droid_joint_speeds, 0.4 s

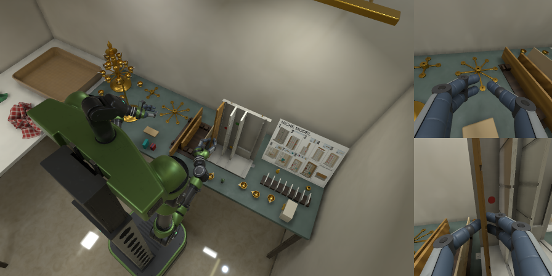R joints -8 -18 118 73 -40 21, 554 -94 1012, 99 10 -7, 10 -100 1, 3, tips 0 -9 144, 12 11 147, -12 11 146. L joints 40 -5 116 70 -100 41, 519 337 972, 85 -14 -52, -14 -99 2, 13, tips 0 15 146, 12 -14 146, -12 -14 146. Torso joints 633. Base. Camera -175 -521 2276, 47 30 -83, 61 -79 6

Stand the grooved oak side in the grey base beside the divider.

[0.00, 0.01, -0.06, 0.07, 0.02, -0.08, 1.00, 0.000, 0.000, 0.000, 0.000, 0.000, 0.000, 0.000, 0.000, 0.000, 0.00, 0.00, 0.00, 0.00, 0.00, 0.00, 0.90, 0.000, 0.000, 0.000, 0.000, 0.000, 0.000, 0.000, 0.000, 0.000, 0.000, 0.000, 0.000, 0.000]
